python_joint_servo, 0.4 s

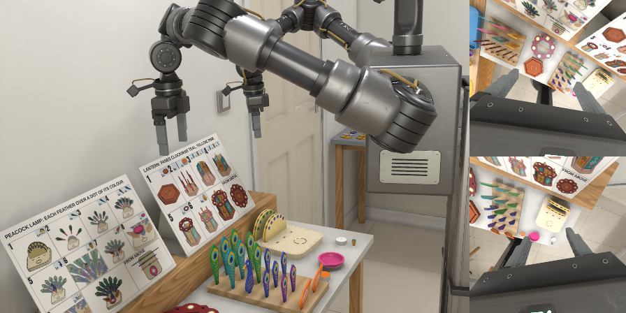R joints 128 38 -127 113 -70 22 142, 482 -315 1166, -2 -5 -100, 30 -95 4, 70. L joints 120 7 -111 73 -84 34 152, 584 113 1245, 0 0 -100, 0 -100 0, 110. Torso joints 856. Base. Camera 100 1225 1571, 27 -92 -29, -96 -27 -6
right.servo_j([2.228, 0.658, -2.223, 1.980, -1.227, 0.382, 2.473])
right.gripper.move(0.070)
left.servo_j([2.101, 0.124, -1.938, 1.274, -1.458, 0.586, 2.656])
left.gripper.move(0.110)
torso.move(0.856)
base.move(0.000, 0.000, 0.000)

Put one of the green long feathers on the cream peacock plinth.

right.servo_j([1.972, 0.548, -2.196, 1.978, -1.166, 0.165, 2.284])
right.gripper.move(0.020)
left.servo_j([2.099, 0.124, -1.939, 1.273, -1.457, 0.586, 2.655])
base.move(0.000, 0.000, -0.001)
